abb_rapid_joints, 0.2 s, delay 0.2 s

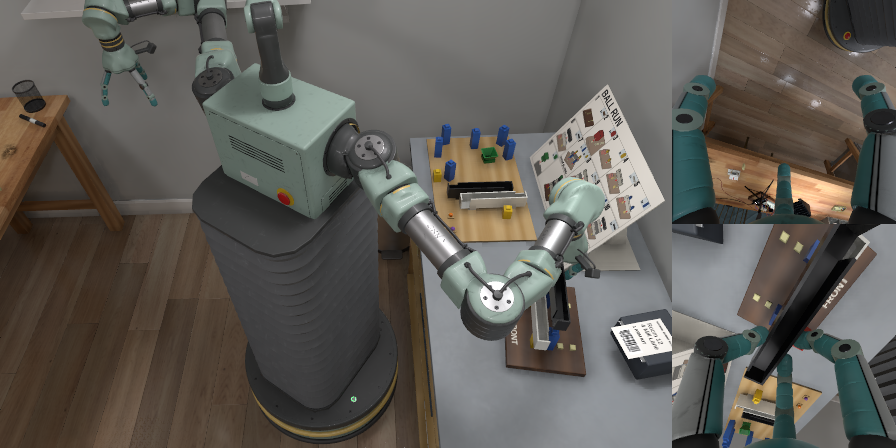R joints 107 120 -102 118 -138 117 23, 176 -597 166, 3 -6 -100, -45 89 -6, 27, tips 0 -27 147, 15 10 146, -16 10 145. L joints 100 41 72 115 -61 -119 -28, 49 607 280, 0 0 -100, 0 -100 0, 142, tips 0 82 147, 71 -41 147, -71 -41 147. Torso joints 420. Base. Camera -608 -653 1170, 49 42 -77, 58 -81 -7
T_ROB_R: MoveAbsJ [107.0,119.9,-101.7,118.3,-138.2,116.7,23.0], vmax, fine, tool0;
T_ROB_R: g_MoveTo 26.5;
T_ROB_R: Set_thumb [0.0,-26.7,147.5];
T_ROB_R: Set_index [14.8,10.4,145.7];
T_ROB_R: Set_middle [-16.0,10.3,145.5];
T_ROB_L: MoveAbsJ [100.0,40.9,72.5,115.4,-61.3,-119.0,-27.8], vmax, fine, tool0;
T_ROB_L: g_MoveTo 142.1;
T_ROB_L: Set_thumb [0.0,82.0,146.6];
T_ROB_L: Set_index [71.1,-41.1,146.5];
T_ROB_L: Set_middle [-71.1,-41.0,146.5];
Set_torso [420.5];
Set_base [0.0,0.0,0.0];

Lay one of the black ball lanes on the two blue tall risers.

T_ROB_R: MoveAbsJ [107.8,121.6,-105.2,116.8,-138.9,113.1,22.5], vmax, fine, tool0;
T_ROB_R: g_MoveTo 11.0;
T_ROB_R: Set_thumb [0.0,-14.9,143.0];
T_ROB_R: Set_index [12.4,3.7,143.3];
T_ROB_R: Set_middle [-13.6,2.8,143.0];
T_ROB_L: MoveAbsJ [100.0,40.8,72.4,115.3,-61.4,-119.0,-27.7], vmax, fine, tool0;
